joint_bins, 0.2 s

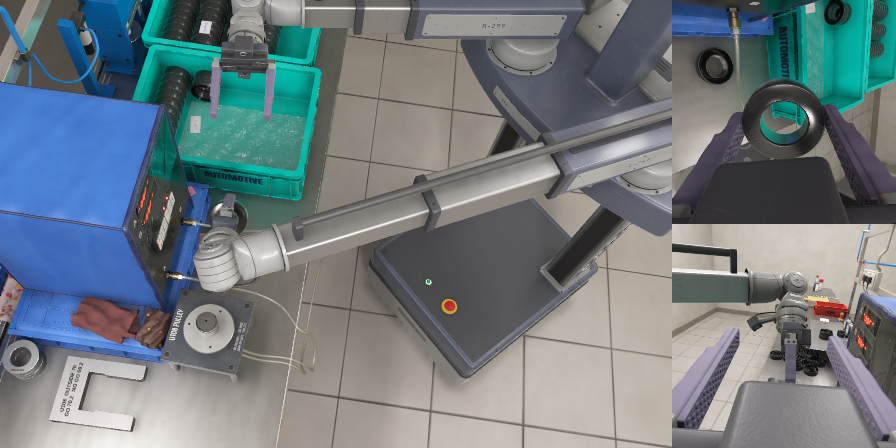R joints 34 81 78 90 -87 -90, 656 -297 1231, 61 80 0, 80 -61 0, 80. L joints -17 212 221 43 -102 -18, 751 -215 1062, -40 -58 -71, -48 -53 70, 70. Torso joints 742. Camera 989 318 2201, -31 -32 -90, -79 60 6

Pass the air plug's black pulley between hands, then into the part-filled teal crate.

128 128 128 128 128 128 255 128 126 126 158 120 139 185 128
